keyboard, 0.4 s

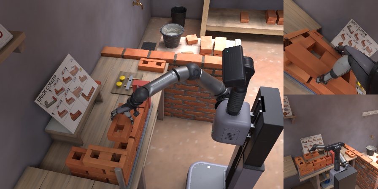R -166 1016 784, -5 98 -21, -97 0 24, 81, tips 12 -11 102, 17 99 98, 3 98 99, -10 99 96. Base. Camera 1344, -5 72 69, 100 7 0

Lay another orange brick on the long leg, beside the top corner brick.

> f69
